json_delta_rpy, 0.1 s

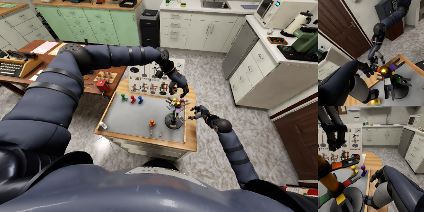R 468 -147 120, 15 58 -80, 97 -25 0, 26, tips 15 19 124, 15 75 126, 6 44 74, -10 40 66, -21 39 60. L 509 -37 247, -11 1 -99, 12 99 0, 42, tips 15 -18 124, 24 -75 125, 7 -75 125, -10 -40 66, -22 -40 59. Base. Head 8 57. Camera 118 9 714, 54 8 -84, 14 -99 0

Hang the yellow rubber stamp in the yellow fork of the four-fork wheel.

{"right": {"position": {"x": 18.3, "y": 4.3, "z": 9.4}, "rotation": {"roll": -0.2, "pitch": 0.3, "yaw": 2.5}, "grip": 0.26}, "left": {"position": {"x": 1.1, "y": 7.2, "z": -0.7}, "rotation": {"roll": -0.1, "pitch": 1.3, "yaw": 3.8}, "grip": 0.44}}
